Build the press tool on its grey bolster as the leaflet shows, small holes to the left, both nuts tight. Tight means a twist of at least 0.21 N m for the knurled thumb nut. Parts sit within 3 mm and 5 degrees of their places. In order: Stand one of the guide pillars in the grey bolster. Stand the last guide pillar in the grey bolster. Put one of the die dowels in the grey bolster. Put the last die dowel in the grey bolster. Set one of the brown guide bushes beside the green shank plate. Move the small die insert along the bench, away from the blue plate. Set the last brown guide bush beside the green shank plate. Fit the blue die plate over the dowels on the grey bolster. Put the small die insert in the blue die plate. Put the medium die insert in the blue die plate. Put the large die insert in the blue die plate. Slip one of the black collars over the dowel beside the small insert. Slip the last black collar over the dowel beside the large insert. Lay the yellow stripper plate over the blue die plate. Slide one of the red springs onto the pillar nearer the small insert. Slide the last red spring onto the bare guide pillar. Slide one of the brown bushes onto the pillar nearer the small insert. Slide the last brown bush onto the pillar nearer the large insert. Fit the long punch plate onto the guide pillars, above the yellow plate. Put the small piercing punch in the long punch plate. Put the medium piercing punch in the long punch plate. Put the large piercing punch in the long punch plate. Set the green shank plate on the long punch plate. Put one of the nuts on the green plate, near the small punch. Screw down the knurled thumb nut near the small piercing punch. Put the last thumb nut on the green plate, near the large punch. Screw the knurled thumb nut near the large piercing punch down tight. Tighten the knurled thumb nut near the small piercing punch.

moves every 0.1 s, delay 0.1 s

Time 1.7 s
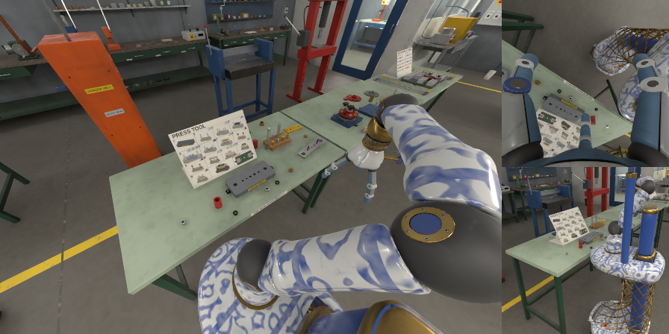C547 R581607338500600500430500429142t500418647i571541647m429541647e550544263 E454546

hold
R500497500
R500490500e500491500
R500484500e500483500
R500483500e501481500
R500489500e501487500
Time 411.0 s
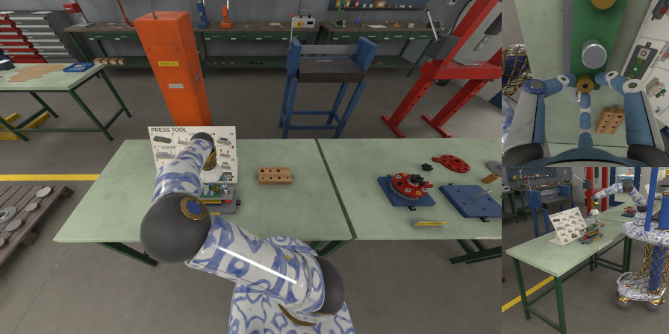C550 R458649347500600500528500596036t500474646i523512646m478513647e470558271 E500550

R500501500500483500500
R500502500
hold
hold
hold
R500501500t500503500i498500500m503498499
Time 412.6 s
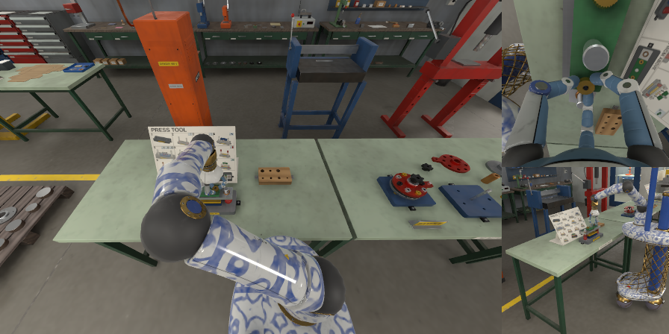C550 R458650347500600500535500594022t500482645i519506645m487513645e469559271 E500550

R499499501500533500500t500522488i469492481m522476481
R500499500500533500500i469493481m521474480
R500499500500530500500t500522487i470496482m520472480
R501499500500520500500i470498483m519470479
Ri470501484m518468479
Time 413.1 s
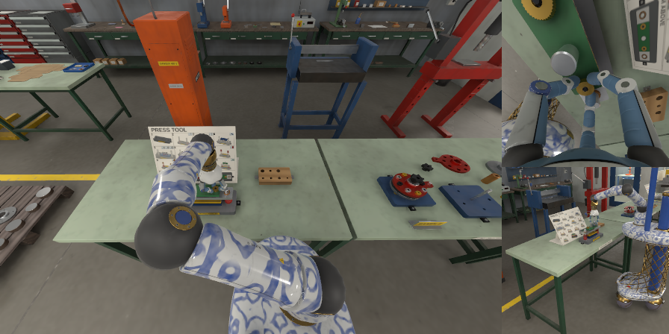C550 R458650347500600500582500557021t500482645i517501644m489517645e466563270 E500550

R501498499i471503485m517466480
Ri471504485m517465479
Rt500517491i478501489m515472484
Rt500506497i493500497m506492496
Rt500499500i501500500m500501500
Rt500499500i501501500m499500500
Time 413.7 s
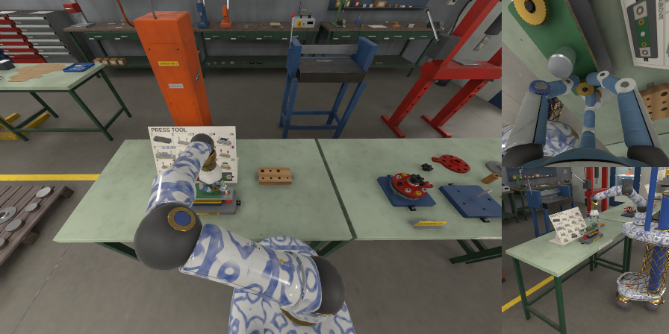C550 R458650347500600500584500554022t500481645i517501644m489518645e465564269 E500550

Rt500498500i501501500m498500500
Rt500498500i500502500m497500500
Rt500497500i501502500m497500500
Ri501502499
Rt500500499i500502499
Rt500501500
Rt500501500
Ri500499500
R501499500500497500500i500499500e499502499
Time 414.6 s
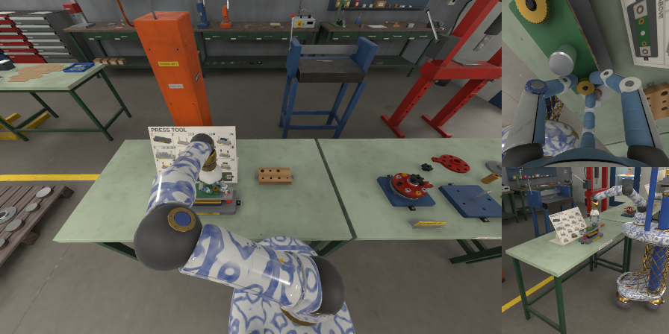C550 R458650347500600500584500554029t500478645i521504644m485519645e465564269 E500550

R501497500500483500500e503497500
R500495500500467500500
R500496500500459500500
R500498500500457500500t500499500i500502501m498500500e510488504
R500499500500457500500t500498501i501506502m495497501
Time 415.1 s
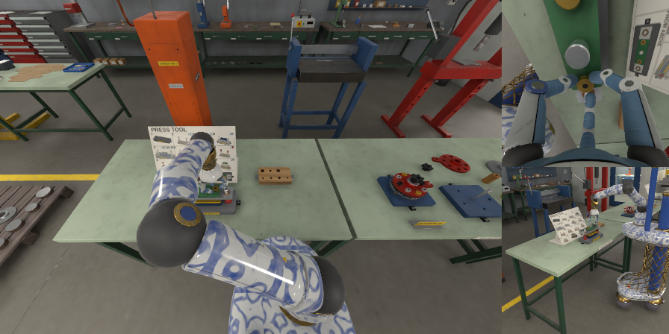C550 R458648347500600500557500582029t500478645i521503644m485519645e468560270 E500550

R500500500500460500500t500497501i501507502m494496501
R500501500500475500500t500497501i501507502m495496501
R500502501500491500500m497497500
R500502500i501503501
R501501500500500500500m499499500
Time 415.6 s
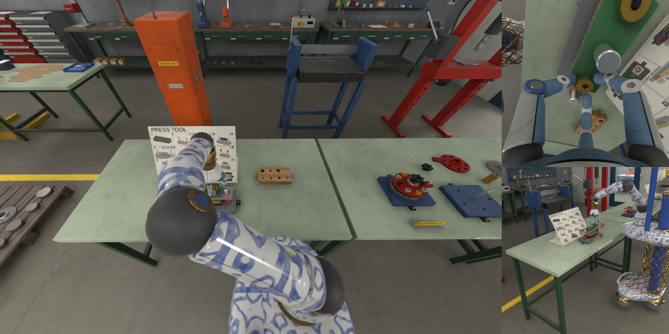C550 R458649347500600500506500600034t500475646i522511646m479514646e472556272 E500550

hold
hold
R500501500t500502500i497499500m501499500
R500502500t500508500i492496500m506496500
Rt500511500i489494500m509494500
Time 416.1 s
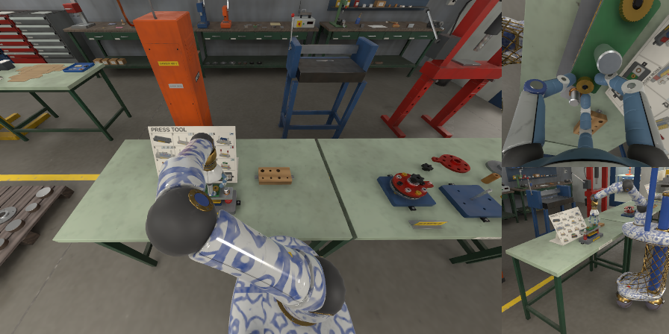C550 R458649347500600500506500600033t500476646i521512647m479513646e472556273 E500550

Rt500510500i495497500m509494500
Rt500504498i495497497m504497498
R500501500500501500500t500513492i483490489m516491490
R500501500500504500500t500522486i472483479m526485480
R500500500500508500500t500519489i476486484m522487485e495504497
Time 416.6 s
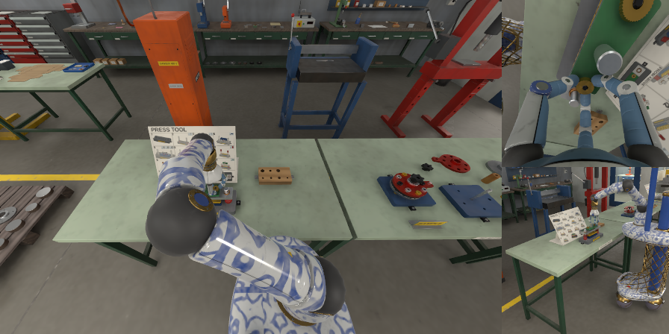C550 R458650347500600500507500600023t500481646i516510646m483510646e472556273 E500550

R500499500500511500500t500517492i479487487m520488488
R500499500500511500500i478488487
R500499500500511500500t500517492m519487488
R500499500500511500500
R500499500500511500500t500518491i476490486m518485487
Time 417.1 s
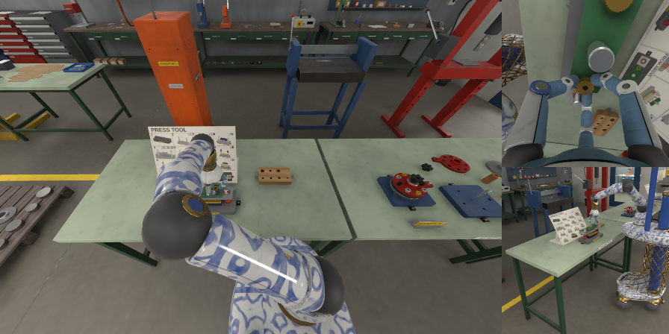C550 R458650347500600500526500597022t500481646i517507646m485512646e470558272 E500550

R500499500500510500500t500520489i473489483m521482485
R500499500500507500500t500522487i470488480m523480482
Rt500524486i468488478m524478480
Rt500523487
Ri468489479m524477480
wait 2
Ri467490479m523476480
R500498500
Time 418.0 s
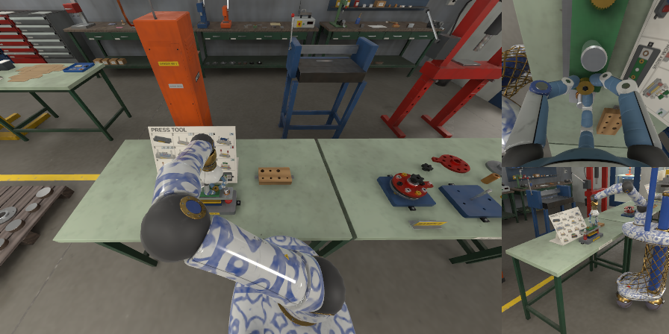C550 R458650347500600500537500593021t500482646i517506646m485512645e469559271 E500550

hold
Ri467491479m523475480
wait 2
R501498500500504500500t501523487i467491479m523474479
R501498500500508500500
R501498500500510500500
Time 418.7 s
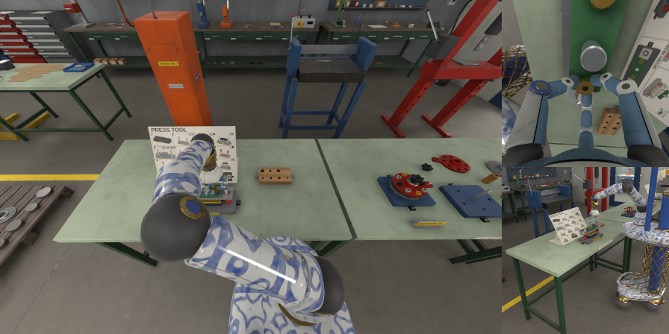C550 R458650347500600500538500592021t500482646i516507646m485512646e469559271 E500550

R500498500500510500500
R500498500500509500500
R500498500501509500500t501523487i467492479m522474479e497504496
hold
R501498500500503500500
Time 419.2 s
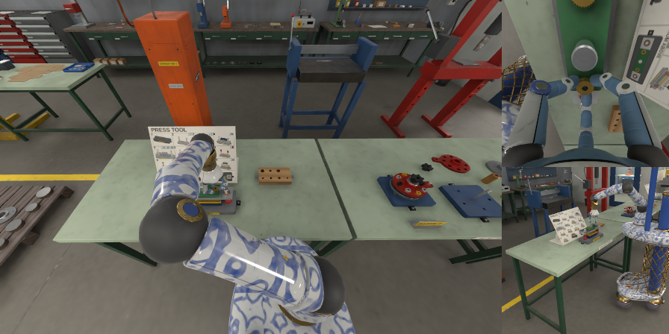C550 R458650347500600500552500585021t500482646i516507646m485512646e468560270 E500550

R501498500
Rt501523487i467493479m522473479
hold
R501498500500504500500
R501498499500507500500
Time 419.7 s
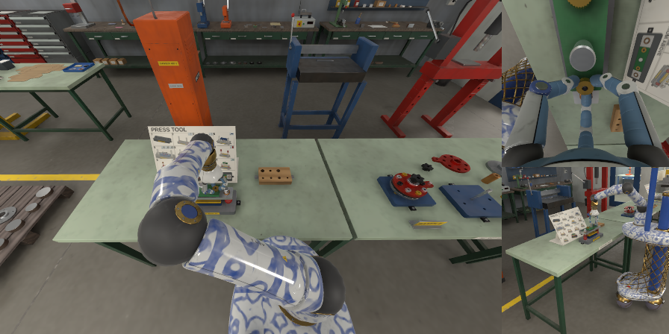C550 R458650347500600500554500584021t500482646i516508646m484511646e468561270 E500550

R501498499500508500500
R501498500500507500500t501523487i466493479m522472478
hold
hold
Rt501518491i474491485m521479484
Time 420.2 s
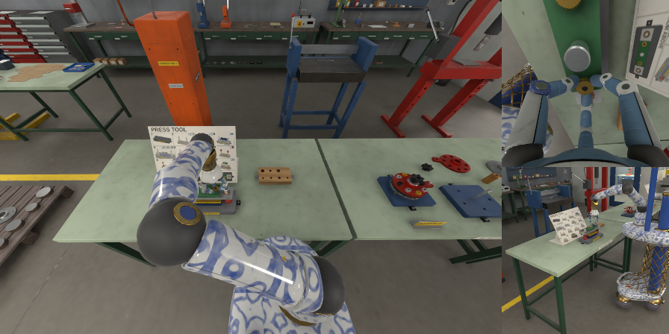C550 R458650347500600500562500579021t500481646i516508646m484511646e467561270 E500550

Rt500506497i491498496m507492496
Rt500499500i500501500m499500500
R500498499t500499500i500502500m499500500
Rt500499500i500502500m498500500
R500499499500501500500t500499500i501502500m498500500
Rt500497499i502502499m497501499
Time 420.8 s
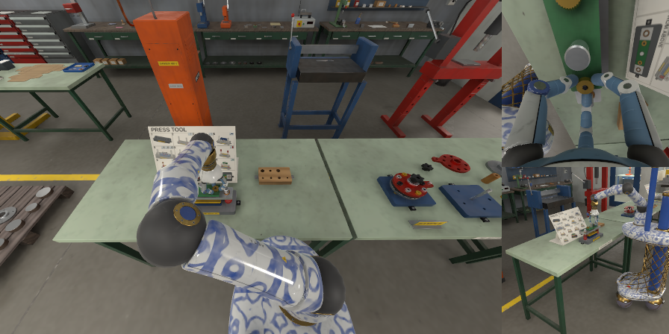C550 R458649347500600500562500578027t500479646i519509646m482513646e467561270 E500550

Ri502502499m497501499
Rm498501500
Rt500499500i502502500
Rt500499501i502502501m499500501
Rt500499501m499499501
R500498500t500499501
R500491500m499499500
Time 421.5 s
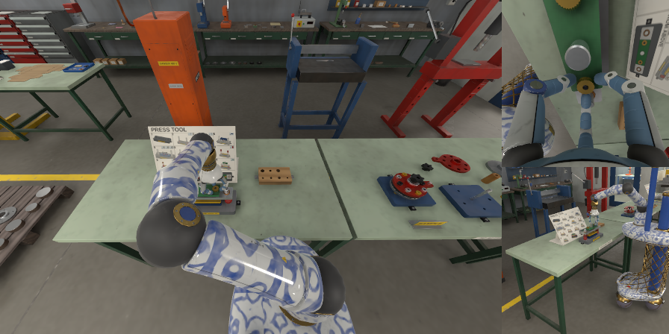C550 R458649347500600500563500578034t500475646i522512646m479514646e467561270 E500550

R500482500t500499500i500501500m499500500
R499473500500496500500e506491496
R496469500500491500500e507490496
R490478501500483500500
R485491501500475500500
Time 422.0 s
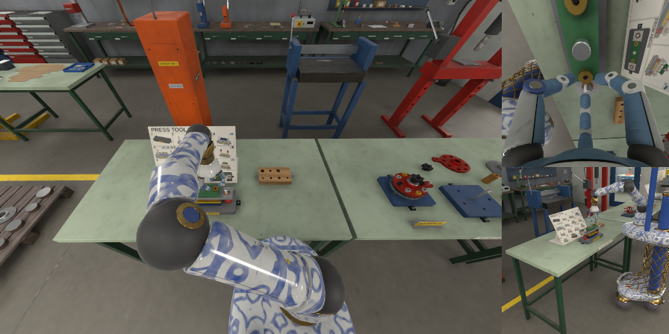C550 R457639347500600500558500582036t500474646i522513646m478513647e470558268 E500550

R483499501500470500500
R483500500500469500500
R483500500500469500500e501500505
R483501500500469500500e499502505
R482501500500469500500e500501506
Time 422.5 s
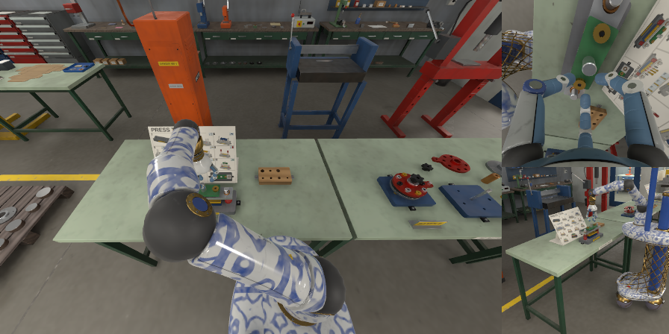C550 R448637347500600500509500600036t500474646i522513646m478513647e472556271 E500550

R482500500500469501500e501501507
R483500500500469501500
R483501500500469500500
R483500501500469500500
R483501501500469500500
